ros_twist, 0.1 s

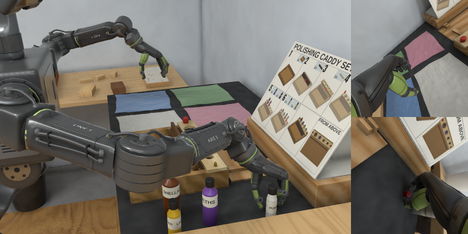R 622 -279 19, -1 -27 -96, 100 -2 -1, 19, tips 15 23 124, 15 71 125, 7 44 74, -10 40 66, -22 39 60. L 440 407 189, -1 0 -100, -100 0 1, 65, tips 15 -7 124, 21 -87 125, 4 -87 125, -13 -87 122, -28 -90 109. Base. Camera 244 -988 591, 18 91 -39, 98 -21 -5

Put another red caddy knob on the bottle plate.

right_twist: {linear: {x: 0.000, y: 0.000, z: 0.000}, angular: {x: 0.00, y: 0.00, z: 0.00}}
right_gripper: {position: 0.017}
right_thumb: {thumb_x: 0.001, thumb_y: 0.019, thumb_z: 0.000}
right_index: {index_x: 0.002, index_y: -0.031, index_z: 0.005}
right_middle: {middle_x: 0.000, middle_y: 0.000, middle_z: 0.000}
right_ring: {ring_x: 0.000, ring_y: 0.000, ring_z: 0.000}
right_little: {little_x: 0.000, little_y: 0.000, little_z: 0.000}
left_twist: {linear: {x: 0.000, y: 0.000, z: 0.000}, angular: {x: 0.00, y: 0.00, z: 0.00}}
left_gripper: {position: 0.065}
left_thumb: {thumb_x: 0.000, thumb_y: 0.000, thumb_z: 0.000}
left_index: {index_x: 0.000, index_y: 0.000, index_z: 0.000}
left_middle: {middle_x: 0.000, middle_y: 0.000, middle_z: 0.000}
left_ring: {ring_x: 0.000, ring_y: 0.000, ring_z: 0.000}
left_little: {little_x: 0.000, little_y: 0.000, little_z: 0.000}
cmd_vel: {linear: {x: 0.000, y: 0.000}, angular: {z: 0.00}}
